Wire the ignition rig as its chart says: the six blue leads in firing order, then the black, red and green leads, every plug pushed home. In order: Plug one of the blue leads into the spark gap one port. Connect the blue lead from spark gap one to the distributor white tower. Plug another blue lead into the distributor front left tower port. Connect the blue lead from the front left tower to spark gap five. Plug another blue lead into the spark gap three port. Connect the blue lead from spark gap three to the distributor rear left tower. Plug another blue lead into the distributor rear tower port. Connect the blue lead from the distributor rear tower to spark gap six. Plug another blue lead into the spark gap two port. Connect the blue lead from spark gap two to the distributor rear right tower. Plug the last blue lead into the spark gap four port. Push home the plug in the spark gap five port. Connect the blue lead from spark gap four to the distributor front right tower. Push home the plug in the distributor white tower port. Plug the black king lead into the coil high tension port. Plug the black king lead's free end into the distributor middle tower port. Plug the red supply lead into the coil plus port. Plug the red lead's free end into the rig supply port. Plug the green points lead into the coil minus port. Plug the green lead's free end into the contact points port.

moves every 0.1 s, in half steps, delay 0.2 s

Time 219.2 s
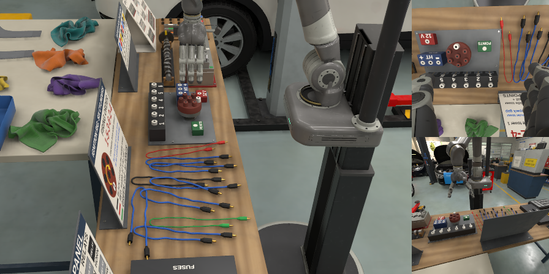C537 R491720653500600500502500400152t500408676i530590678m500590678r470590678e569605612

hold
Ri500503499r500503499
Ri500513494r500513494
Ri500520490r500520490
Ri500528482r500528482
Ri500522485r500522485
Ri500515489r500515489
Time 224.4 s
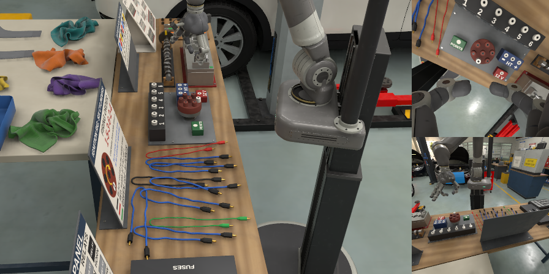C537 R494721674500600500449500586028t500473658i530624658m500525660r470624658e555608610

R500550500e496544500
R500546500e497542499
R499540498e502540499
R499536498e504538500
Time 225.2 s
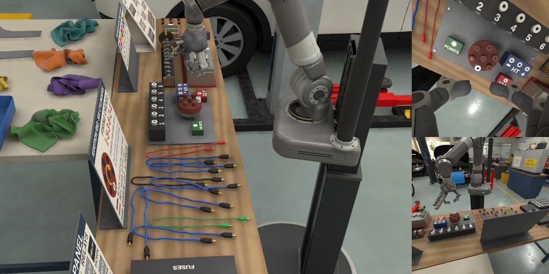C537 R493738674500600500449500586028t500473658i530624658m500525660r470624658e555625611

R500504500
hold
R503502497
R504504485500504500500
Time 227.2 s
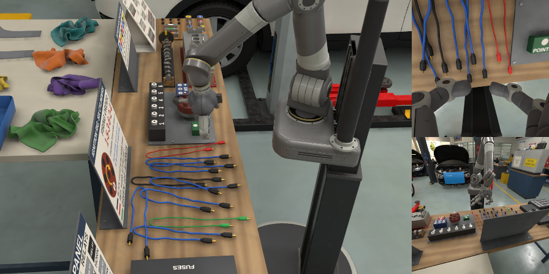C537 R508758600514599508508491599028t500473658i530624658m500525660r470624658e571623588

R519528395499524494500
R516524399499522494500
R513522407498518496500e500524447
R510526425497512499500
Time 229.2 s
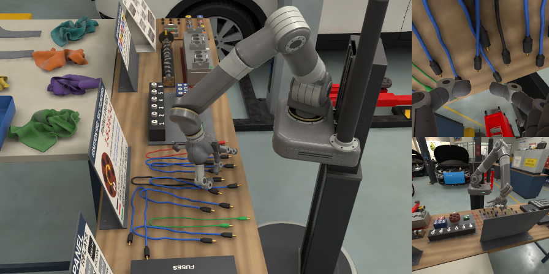C537 R514777562539592496540487591028t500473658i530624658m500525660r470624658e558641560

R497536503486516473500
R498538505488512479500
R498536505492508486500
R501532502497504493500
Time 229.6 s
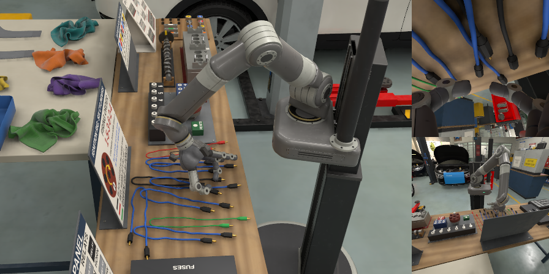C537 R514785562555582483547486587028t500473658i530624658m500525660r470624658e540652561

R501526502
R502518504
R501508502
R501504502
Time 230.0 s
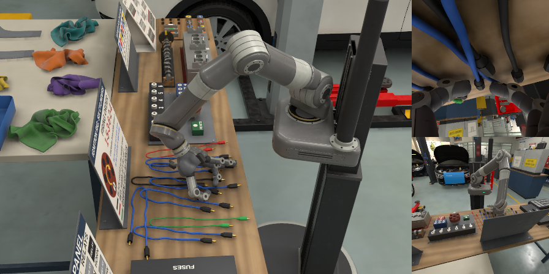C537 R514791562559578480548486587028t500473658i530624658m500525660r470624658e532659561

hold
hold
Rt500503500m500495500
hold
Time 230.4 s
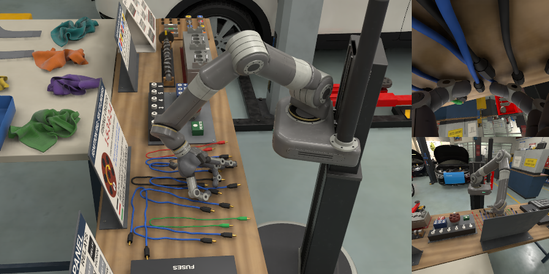C537 R514792562558579480548487587028t500474658i530624658m500525660r470624658e532659561

Rm500495500
Rt500503500m500495500
R501502502t500503501m500495500
Rm500495500
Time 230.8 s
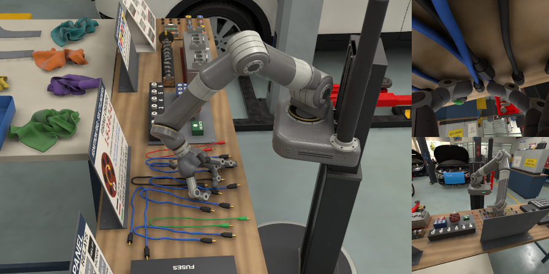C537 R514792563558579480548486587021t500476657i530624658m500520660r470624658e532660561

Rt500503501m500495500
Rt500504500m500495500
Rt500504500m500495500
Rt500499500m500498500
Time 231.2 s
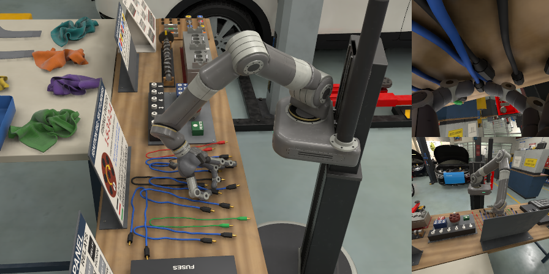C537 R514792563559579480548486587014t500479658i530624658m500516660r470624658e532660561

Rt500506497i500499501m500489494r500499501
Rt500512493i500495504m500480488r500496504
Rt500516491i500492507m500474483r500492507
R500496500i500491507r500491507
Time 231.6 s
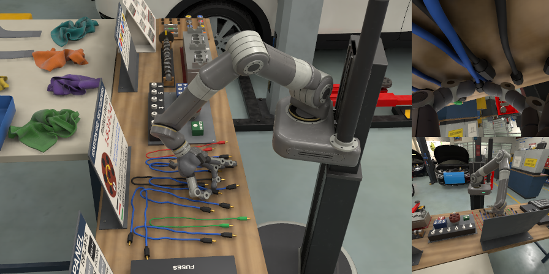C537 R514792563559579480548486586010t500480658i530623658m500514660r470623658e532660561

R499490498i500492506r500492506
R501484497t500516491i500492506m500474483r500492506
R499480498i500492506r500492505
R500478500t500513493i500492505m500479487r500492505
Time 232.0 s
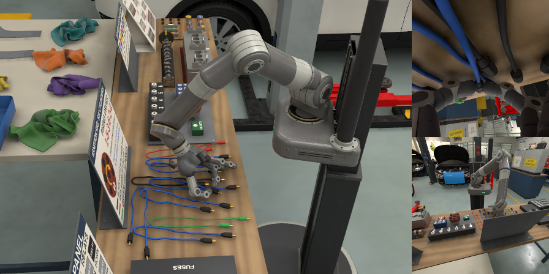C537 R514790562559579480548486586010t500481658i530615665m500514661r470614666e533659561

R500480500t500509495i500492505m500484491r500493504
R500486500t500507496m500487492r500493504
Ri500494503r500494503
hold
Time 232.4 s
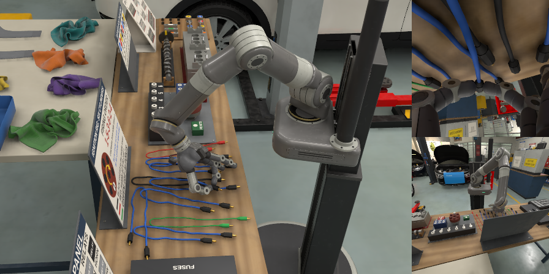C537 R513786562558579480548486586009t500481658i530605671m500514661r470605672e535656562

Ri500496502r500497502
R500498500i500496502r500496501
R495488502
R485472507i500497501r500499500
R477454517501494506500i500497501r500498501
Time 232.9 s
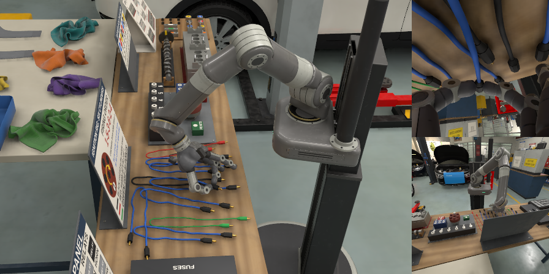C537 R513785562559579480548486586009t500481658i530600674m500514661r470599675e535655563

R470440531503488512500
R467434543506482519500t500508496i500498501m500485491
R466436550509478525500
R465438555510474526500t500510494m500483489
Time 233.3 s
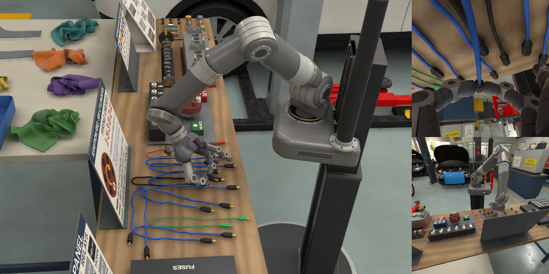C537 R509776566556581483545487588009t500481658i530596676m500514661r470595676e538649566

R466438557508474527500t500511494m500481488e554454522
R464438558506474528500t500513493m500478486
R466438557506474528500t500514492m500476484
R466438557504474529500t500516491m500474482
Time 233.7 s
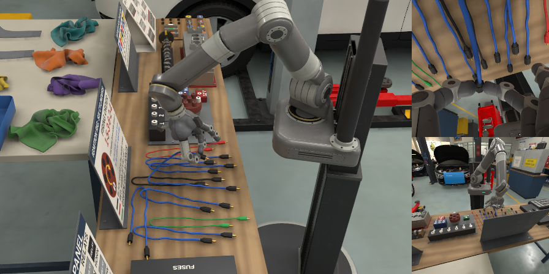C537 R500762578540592497531490595009t500481658i530595676m500514661r470594677e550638572

R464438558502474530500
R467438559502476528500
R467438559502476528500
R467442559500476529500
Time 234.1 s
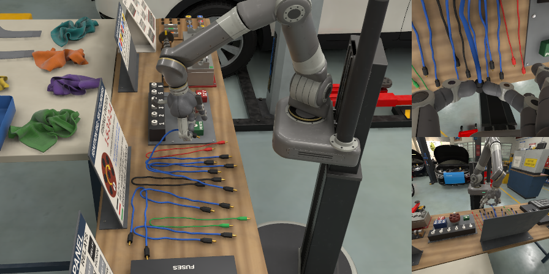C537 R492749591519598504514493599009t500481658i530595676m500514661r470594677e562628582

R466448557498476529500
R467460554495476528500
R468476551495478528500
R467490548493478529500
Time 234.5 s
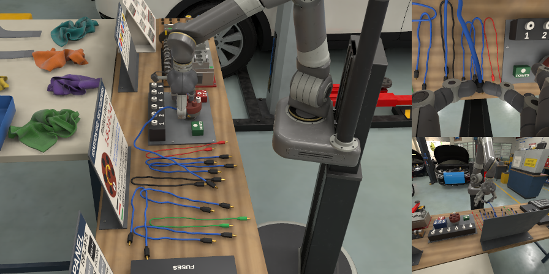C537 R484736604496600504496495600009t500481658i530595676m500514661r470594677e574621598

R468498545492476530500
R469500544491478528500
R471500544490478526500
R471502539489480525500
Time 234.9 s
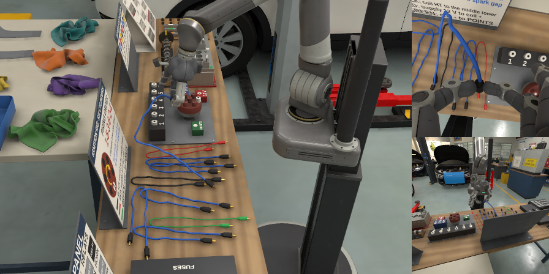C537 R477733614475597496479498598009t500481658i530595677m500514661r470594677e580618608

R473502538488482523500
R475502537488484523500e476504506
R476504535487484521500e468506508
R476506535486482522500
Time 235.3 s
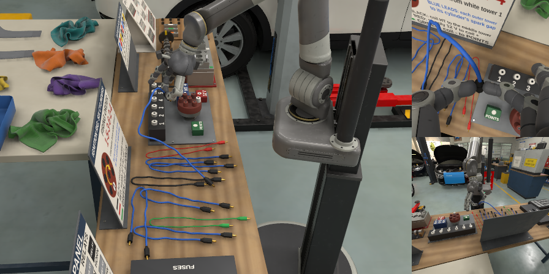C537 R470733623460590484464500593009t500481658i530595677m500514661r470594677e578619610

R475516533486482522500
R476528530485484520500
R478540530482482519500
R479556531481480522500
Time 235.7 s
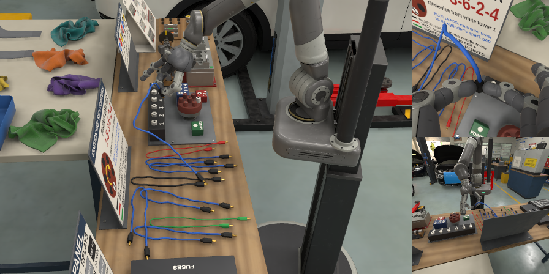C537 R465735630450581470451502587009t500481658i530595677m500514661r470594677e569621611

R479570531479482522500
R484574527480486520500
R487572521484488514500
R494562511491494509500
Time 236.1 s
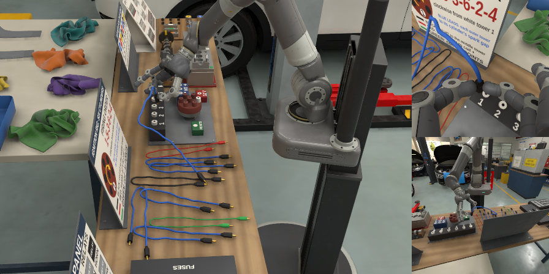C537 R460746636444568453439505579009t500481658i530595677m500514661r470594677e546630617

R497550503495498504500
R499532498
R500516500t500514492i500499500m500476484
R500506500t500512493m500478486r500499500
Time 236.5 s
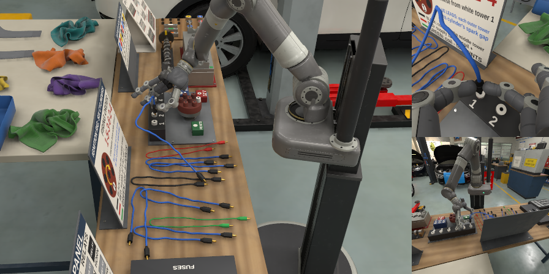C537 R458759639443561444433506574009t500481658i530595677m500514661r470594677e532641626

Rt500509495i500496501m500483490r500496501
Rt500507496i500498501m500486492r500498501
Ri500499500
Ri500502499r500502499
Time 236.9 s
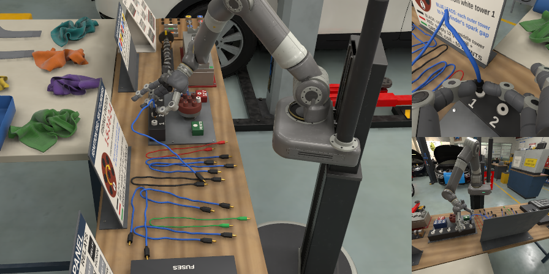C537 R458761639443560444434506574009t500481658i530593677m500514661r470593677e531642626

R500502500
R500508500502500504500
R500512500502500505500
R500512500i500501500m500485491r500501500e488510499
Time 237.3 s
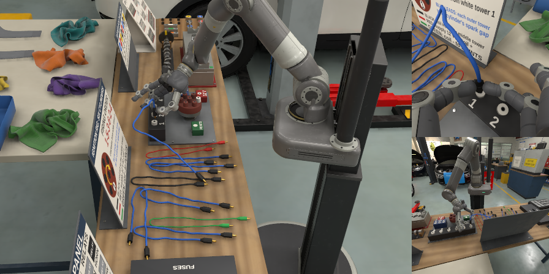C537 R458762639443560444434506575009t500481658i530593677m500514661r470593677e531642626

R500510500
R500510500m500486492
R500510500
R500510500
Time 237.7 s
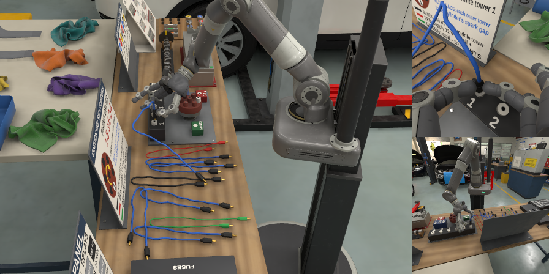C537 R458764639441560445433503575009t500481658i530594676m500514661r470594676e529644626

R500508500
R502508499500500500500t500509495m500484490
Rt500510494m500482488
Rt500512493m500479486
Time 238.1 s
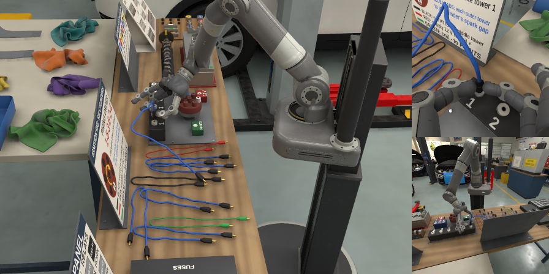C537 R458765639441559445434503575009t500481658i530594676m500514661r470594676e528645627

Rt500513492m500477484
R502508499t500515491m500474482
R502510499
R502512499
hold
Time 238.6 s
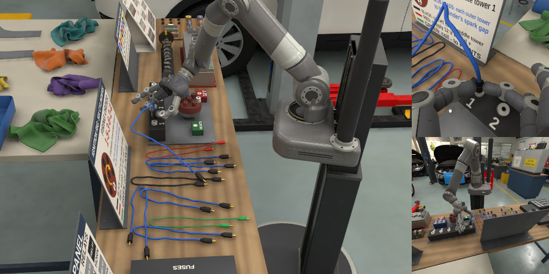C537 R458765639441559445434503575009t500481658i530594676m500514661r470594676e528645627

hold
R502516499
R502518499
R504522498
R503520497
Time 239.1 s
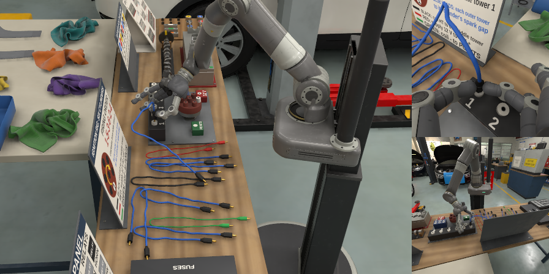C537 R458766639441559445434503575009t500481658i530594676m500513661r470594676e527645627

R504520498
R504524498
hold
hold
